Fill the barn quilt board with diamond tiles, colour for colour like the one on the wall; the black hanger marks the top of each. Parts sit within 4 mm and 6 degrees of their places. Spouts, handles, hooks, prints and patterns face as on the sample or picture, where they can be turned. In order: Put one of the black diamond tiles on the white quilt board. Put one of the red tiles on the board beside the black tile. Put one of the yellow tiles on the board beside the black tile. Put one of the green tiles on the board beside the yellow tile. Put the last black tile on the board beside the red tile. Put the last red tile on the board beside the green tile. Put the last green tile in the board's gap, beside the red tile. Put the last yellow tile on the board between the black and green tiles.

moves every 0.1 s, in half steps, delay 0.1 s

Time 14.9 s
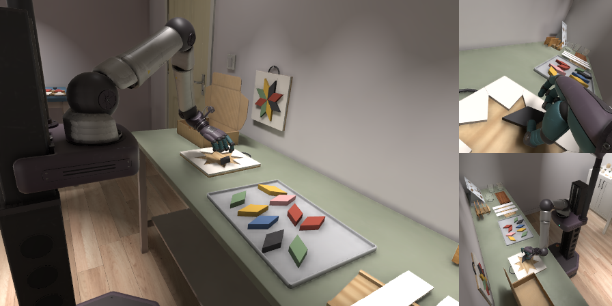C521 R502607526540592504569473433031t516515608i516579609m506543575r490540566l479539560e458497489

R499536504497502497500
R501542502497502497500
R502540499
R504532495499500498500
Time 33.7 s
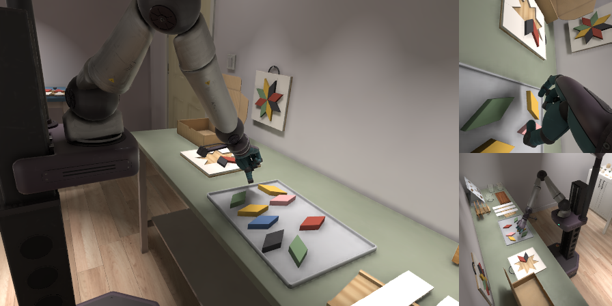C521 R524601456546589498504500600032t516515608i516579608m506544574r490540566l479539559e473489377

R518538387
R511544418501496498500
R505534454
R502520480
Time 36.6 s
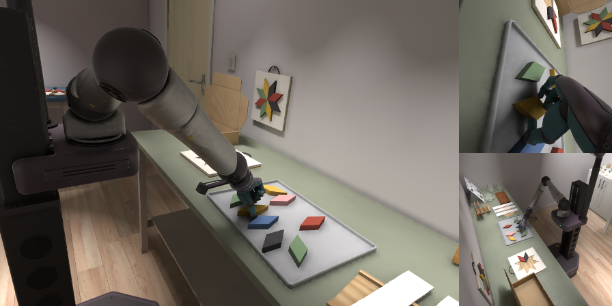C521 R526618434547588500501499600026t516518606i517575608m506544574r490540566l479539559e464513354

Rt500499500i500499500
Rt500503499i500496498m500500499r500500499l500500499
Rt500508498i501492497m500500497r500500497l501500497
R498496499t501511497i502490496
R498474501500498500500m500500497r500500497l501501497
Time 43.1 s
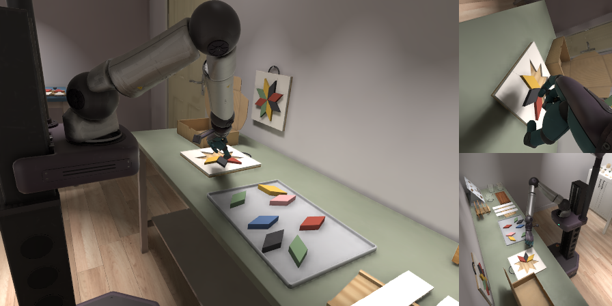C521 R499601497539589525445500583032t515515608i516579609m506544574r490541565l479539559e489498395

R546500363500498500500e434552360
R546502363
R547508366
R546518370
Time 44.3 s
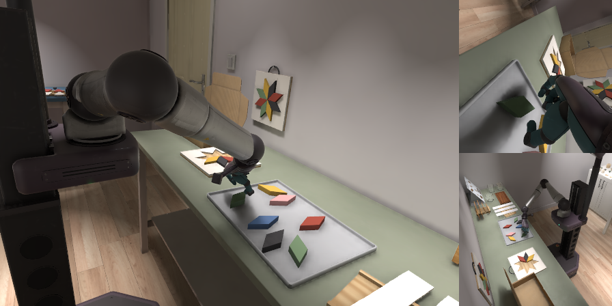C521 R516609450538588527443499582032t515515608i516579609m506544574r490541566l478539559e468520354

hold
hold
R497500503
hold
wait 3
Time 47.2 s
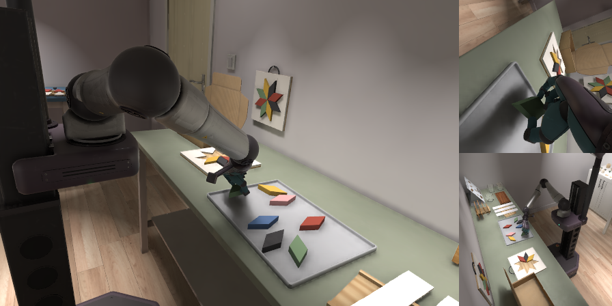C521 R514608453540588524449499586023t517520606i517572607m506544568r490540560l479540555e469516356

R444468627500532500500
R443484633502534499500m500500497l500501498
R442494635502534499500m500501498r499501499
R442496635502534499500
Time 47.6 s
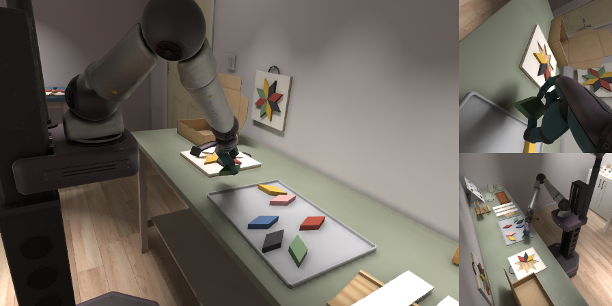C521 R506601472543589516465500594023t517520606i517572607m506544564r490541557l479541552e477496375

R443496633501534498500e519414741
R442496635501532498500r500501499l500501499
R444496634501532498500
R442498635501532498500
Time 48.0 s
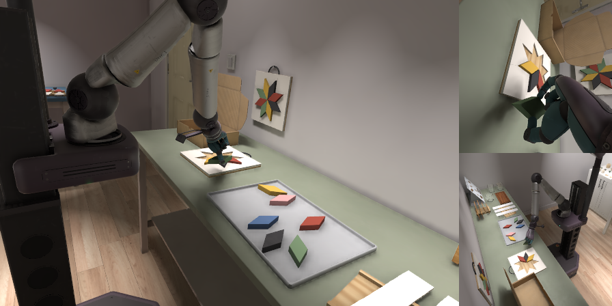C521 R498601491545589510481499598023t517520606i517572607m506545563r490542557l478541552e483481413

R442502635501534498500e449484698
R442508635501534498500e443500683
R444522629498534499500e447522668
R447538618500532500500
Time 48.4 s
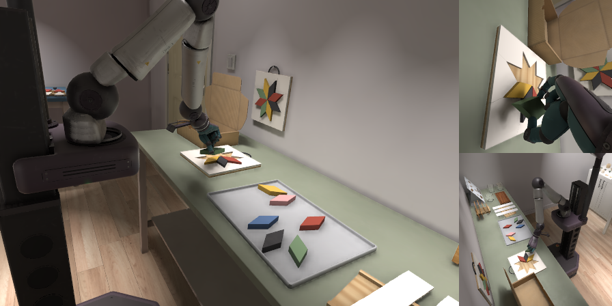C521 R489602515547588500502499600023t517520606i517572607m506545563r490543556l478542551e476478445

R457548592500530500500
R470552562500528500500
R482538532
hold
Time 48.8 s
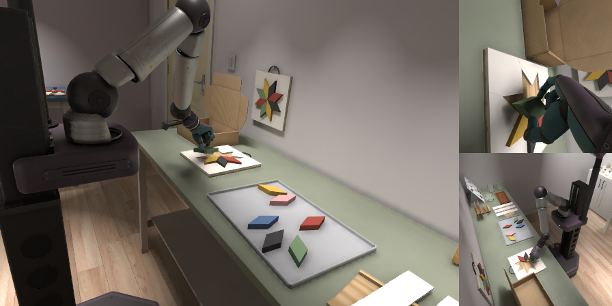C521 R482609532546588492519499598023t517520606i517572607m506545563r490543556l478542551e470485467

R497506503501504498500
hold
hold
R499498498
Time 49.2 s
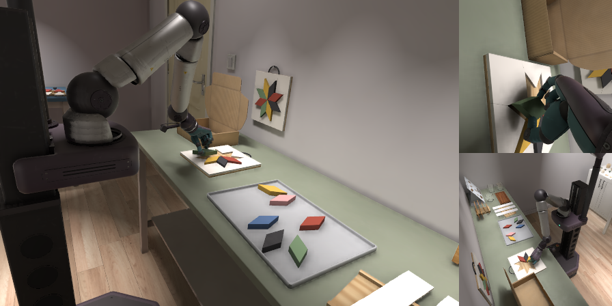C521 R481611533546588489524499597023t517520606i517572607m506545563r490543556l478542551e470488471

R503502497
R507510496500498500500
R515516498
R519518499
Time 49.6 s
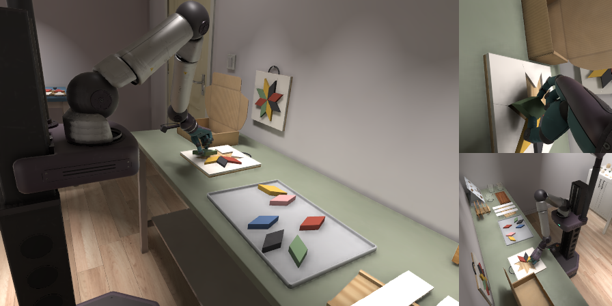C521 R481612533546588489524499597023t517520606i517572607m506545563r490543556l478542551e470488471

R518516501
R513516500
R504514499
R495514496
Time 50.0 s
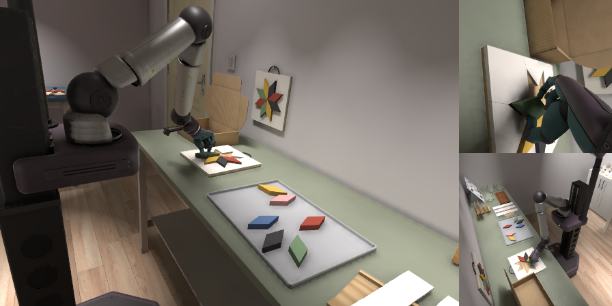C521 R484615534546588489523500597023t517520606i517572607m506545563r490543556l478542551e472491472

R491508495
hold
hold
hold
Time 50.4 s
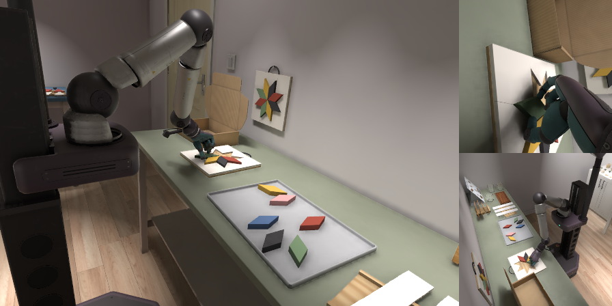C521 R483617534546588490523500597023t517520606i517572607m506545563r490543556l478542551e473492473

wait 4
R499500496
hold
hold
hold
Rt500506498i500494498
R499500496t500499500i500499500
Rt500498500i500502500
R499494496t498496501i500504500
R501474496501502502500t498494502i499506501m500499503r500499502l500499501
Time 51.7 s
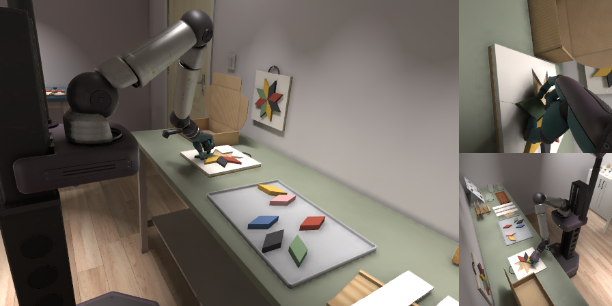C521 R483617533546588490523500597025t517520606i517574608m506545563r490543556l478542551e473493473

R503448490501506504500t500496501i499506501m500499506r500497503l501497503
R513422468504518509500i499503501m500500506r500498506l500499504e478430448
R526412439504528514500m500500506r500499504l500499503e476418426
R540424405506538516500i500499500m500499505r500500503l500501504e484422410
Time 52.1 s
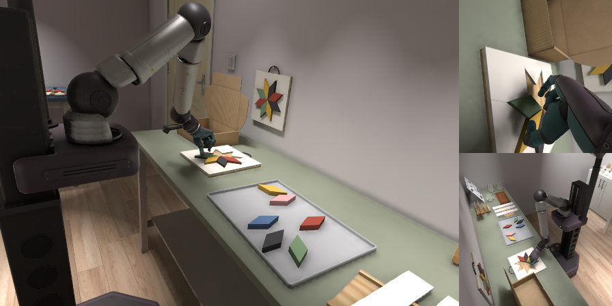C521 R483613533545589489525500597032t516514608i516580609m506544567r490540558l478540553e470487469

R549446383507542519500i500499500m500499504r500500502l501499504
R555472368509544519500r500500502l501499504
R557486362511544520500r500500502
R558494359511544518500r500500502e516476403
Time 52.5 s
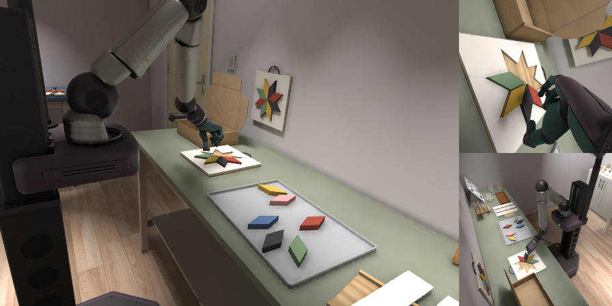C521 R490601515532593484546499589032t516514608i516579609m506543574r490540563l479539558e469475454

R558496359512544516500r500500502e516480401
R558498359514544517500e515484398
R556498358514544515500e510488395
R556500356514544515500e505490391
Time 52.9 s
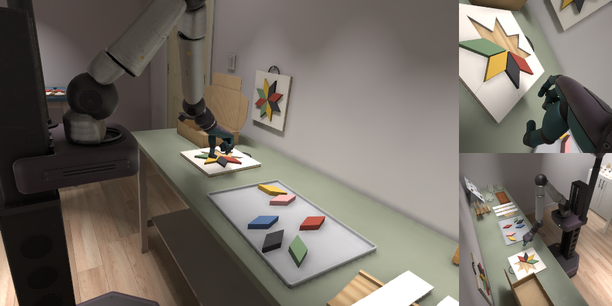C521 R500601493519597484567499575032t516514608i516579609m506543574r490540565l479539560e471472438

R556498356515546513500e499494389
R556498356517546513500
R554498357518544511500
R555500355518544509500
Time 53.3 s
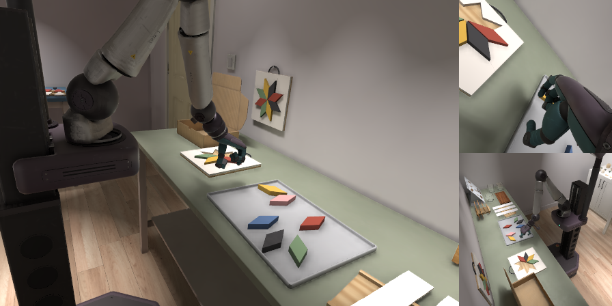C521 R507601473509599489581499558032t516514608i516579609m506543574r490540566l479539560e472470420

R555500355519544508500
R555500355521544508500
R554498357521544506500e471518385
R554498357520544504500e466522388
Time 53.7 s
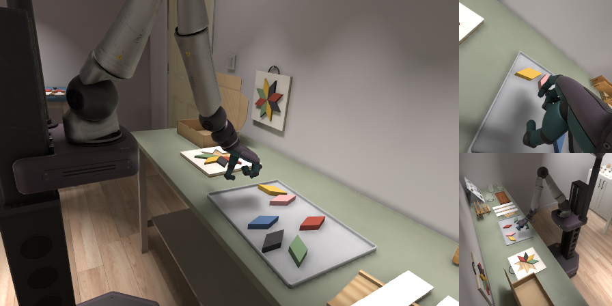C521 R517601448501600500594499533032t516514608i516579609m506543574r490540566l479539560e469471402

R552500357520544504500
R553502355520544502500
R550506356521544500500
R549518360521544500500
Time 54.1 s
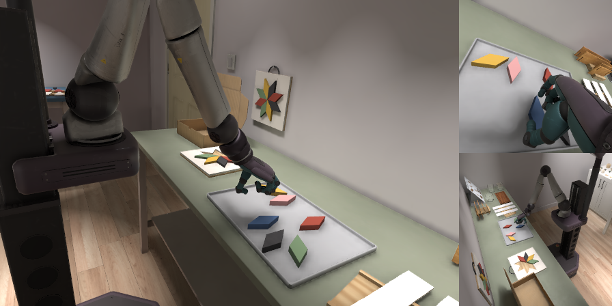C521 R526601425500599511600499509032t516514608i516579609m506543574r490540566l479539560e464475385

R546530370521544498500
R537542394520540497500
R524546424516536496500
R512534458
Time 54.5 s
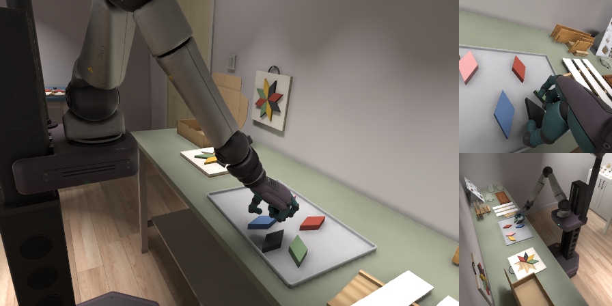C521 R534605405504597523599499485032t516514608i516579609m506543574r490540566l479539560e460484370

R506518481504512499500
R502506494
R498500499500502500500
R498500501
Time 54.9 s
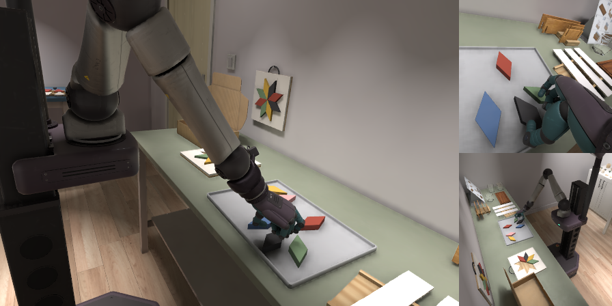C521 R536609399507596527597499475032t516514608i516579609m506543574r490540566l479539560e460489364

hold
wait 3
R499498504
hold
hold
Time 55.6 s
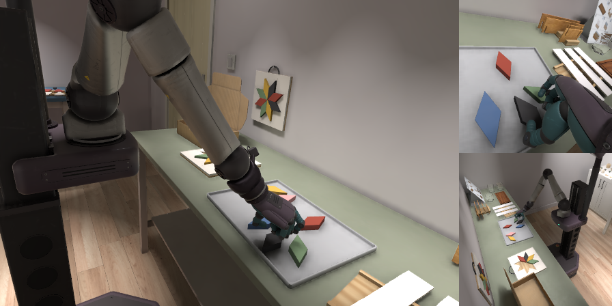C521 R536610399507596526597499475032t516514608i516579609m506543574r490540566l479539560e460489365

hold
R497510503
R496522505
R498536508e512542474
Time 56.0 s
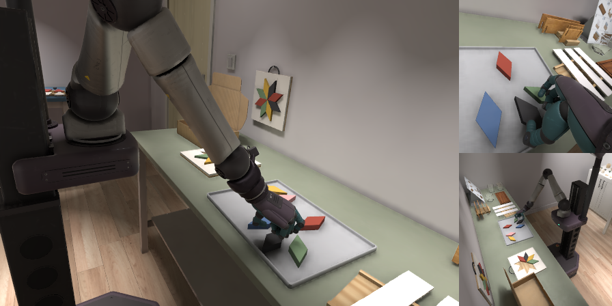C521 R536610400507596526597499475032t516514608i516579609m506543574r490540566l479539560e460490365

R498542508e512550472
R498540506e512546474
R497532503e509536482
Re505524489
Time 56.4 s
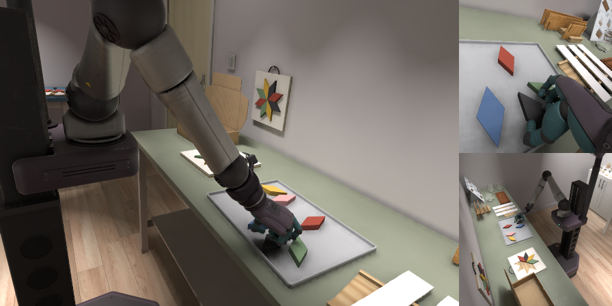C521 R536615401507596526597500475032t516514608i516579609m506543574r490540566l479539560e462496361

R498508501
hold
Rt500504499i500495499
Rt500505499
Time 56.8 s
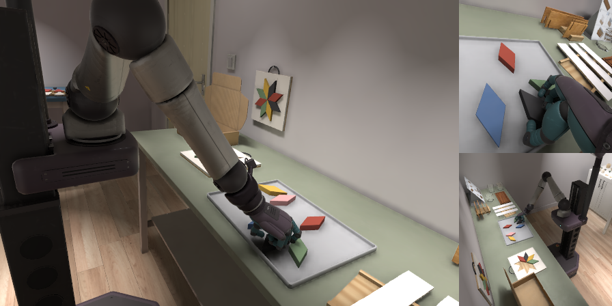C521 R536618401508596526597499475032t516514608i516579609m506543574r490540566l479539560e462499359

hold
Rt501505500i501495500
Ri501495500
Rt500502500i500498500
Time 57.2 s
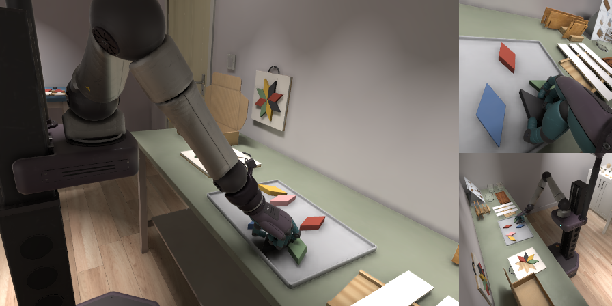C521 R536618401508596526597499475024t516520607i517574608m506543574r490540566l479539560e462499359

Rt499502499i500497499l500500499
Rm500500498r500501498l500501498
R498498501t500503499i500496499m500500497
R498478501t501504499i500495499r500500497l500501498
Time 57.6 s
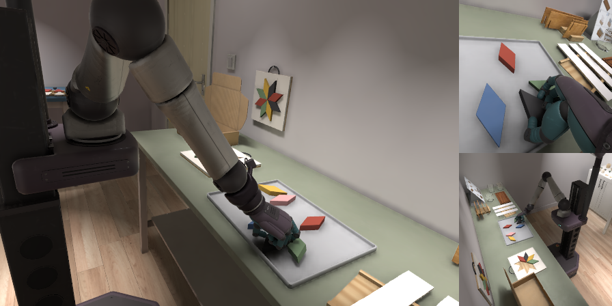C521 R536618401508596526597499475023t516520607i517573607m506543573r490540565l479539559e462499359

R498452508500502500500m500500498r500500498
R495422532500508500500t501505499m500500498r500500498l501500498
R488408563500512500500i501495499m500500497r500501498l501500498
R482420597500516500500t500506498m500500497r500500497l500501498
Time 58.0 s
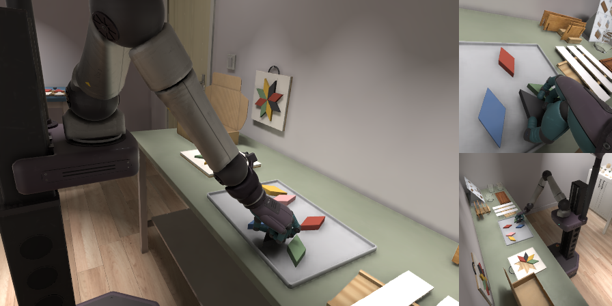C521 R536612402508596526596499474023t517520607i517572608m506543570r490541562l478540556e461493363

R477442622500518500500i501494498m500500497l500500498
R474468638500518500500m500500497r500500497l500500498
R475484645500518500500t501507499i501493498m500500497l500501498
R474494647500518500500t501508498i501492497r500501498l500501498e566496594
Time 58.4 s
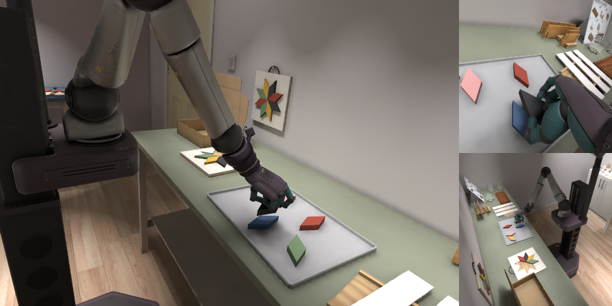C521 R534602416510596526594499466022t517521607i517572608m506543567r490541560l479541554e465480379

R472498648500518500500t500509498i501491497m500501498r500501498l500501498e568508595
R472500648499518502500t500508497i501492497e568516597
R472500648499518502500t500507498i501493498r499501499e566522602
R474498649500518500500t500508498i501492498m500501499e562526608
